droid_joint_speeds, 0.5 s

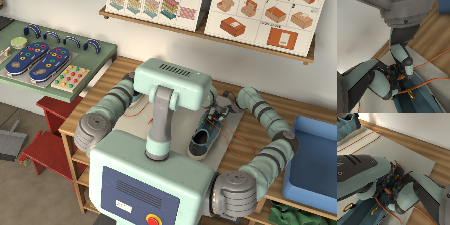R joints 88 40 -72 66 122 -73 64, 603 -44 78, -54 41 -74, 84 19 -51, 5, tips 15 27 91, 15 53 92, 5 36 62. L joints 94 30 -77 82 80 -87 108, 603 -16 84, -10 -8 -99, -99 -6 10, 0, tips 15 -33 90, 16 -44 92, 6 -38 53. Torso joints 166. Base. Camera -447 -247 1123, 66 28 -70, 43 -90 5

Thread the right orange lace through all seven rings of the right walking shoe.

[-0.15, 0.08, 0.18, -0.02, 0.14, 0.07, -0.24, 0.93, 0.000, 0.000, 0.000, 0.000, 0.000, 0.000, 0.000, 0.000, 0.000, 0.07, 0.00, -0.12, 0.13, -0.17, -0.19, 0.11, 1.00, 0.000, 0.000, 0.000, 0.000, 0.000, 0.000, 0.000, 0.000, 0.000, 0.000, 0.000, 0.000, 0.000]
